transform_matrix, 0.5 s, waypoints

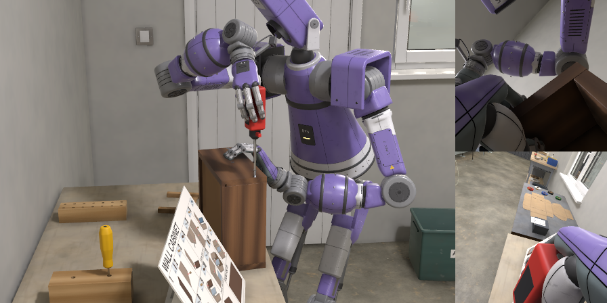R 435 105 426, -9 23 -97, 86 52 5, 32, tips -3 21 121, 25 63 124, 6 73 126, -13 67 122. L 353 -59 252, 81 -58 0, 3 4 -100, 10, tips 16 -34 124, 24 -59 125, 5 -58 125, -13 -58 122. Base. Camera 1644 1007 791, -74 -61 -29, -64 77 -1
right matrix: -0.511 0.855 -0.086 0.435 0.825 0.516 0.231 0.105 0.242 0.047 -0.969 0.426; gripper: 0.032; thumb: -0.003 0.021 0.121; index: 0.025 0.063 0.124; middle: 0.006 0.073 0.126; ring: -0.013 0.067 0.122
left matrix: -0.582 0.031 0.813 0.353 -0.812 0.038 -0.583 -0.059 -0.049 -0.999 0.003 0.252; gripper: 0.010; thumb: 0.016 -0.034 0.124; index: 0.024 -0.059 0.125; middle: 0.005 -0.058 0.125; ring: -0.013 -0.058 0.122
base: 0.000 0.000 0.000

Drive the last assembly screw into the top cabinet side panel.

right matrix: -0.491 0.866 -0.091 0.436 0.834 0.498 0.240 0.106 0.253 0.042 -0.967 0.412; gripper: 0.017; thumb: 0.019 0.071 0.100; index: 0.020 0.041 0.114; middle: 0.005 0.054 0.119; ring: -0.012 0.059 0.119
left matrix: -0.584 0.029 0.811 0.353 -0.810 0.039 -0.584 -0.060 -0.049 -0.999 0.001 0.252; gripper: 0.000; thumb: 0.019 -0.070 0.105; index: 0.020 -0.038 0.115; middle: 0.005 -0.046 0.119; ring: -0.012 -0.053 0.120
